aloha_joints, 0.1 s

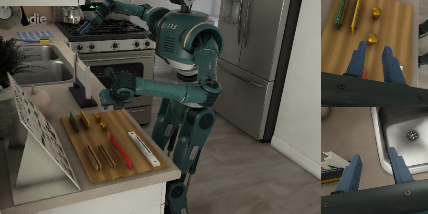R joints 92 106 -75 132 -103 60 32, 406 -416 276, 75 0 -66, 0 -100 0, 43. L joints 51 59 -40 80 -65 90 -75, 485 297 155, -1 -74 -67, -100 2 0, 26. Torso joints 478. Base. Camera 880 1464 696, -42 -81 -40, -90 44 6
[0.888, 1.026, -0.699, 1.402, -1.136, 1.570, -1.317, 0.24, 1.600, 1.853, -1.311, 2.310, -1.792, 1.042, 0.552, 0.39, 0.478, 0.000, 0.000, 0.000]

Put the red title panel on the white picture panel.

[0.884, 1.035, -0.689, 1.196, -1.124, 1.667, -1.512, 0.24, 1.600, 1.852, -1.311, 2.311, -1.793, 1.044, 0.553, 0.39, 0.478, 0.000, 0.000, 0.000]
